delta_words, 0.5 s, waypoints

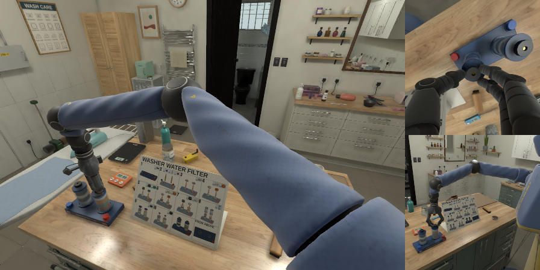R -462 619 581, -1 100 0, -66 -1 75, 27, tips 0 -27 176, 15 23 179, -15 22 178. Base. Camera 780, 0 51 86, 100 0 0

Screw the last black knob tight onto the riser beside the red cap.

R near 1 ccw 60 open 10t500497500i500506499m500507500 B500500500
